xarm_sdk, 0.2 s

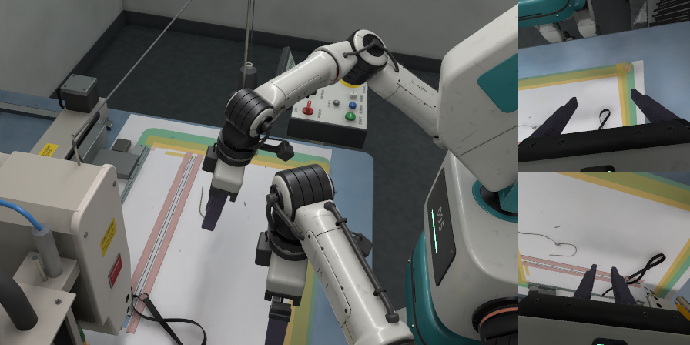R 551 -9 134, 22 3 -97, -9 100 1, 35. L 393 197 184, 0 0 -100, 0 100 0, 128. Camera 405 624 866, 7 -73 -68, -98 -17 8
right.set_servo_cartesian([551.4, -9.2, 134.5, 179.5, 12.9, -175.2])
right.set_gripper_position(229)
left.set_servo_cartesian([393.5, 197.4, 184.5, -180.0, 0.0, -180.0])
left.set_gripper_position(850)

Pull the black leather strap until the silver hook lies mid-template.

right.set_servo_cartesian([575.7, 33.2, 113.2, 179.4, 17.9, -173.2])
right.set_gripper_position(203)
left.set_servo_cartesian([393.5, 197.3, 184.7, -179.9, 0.0, -180.0])
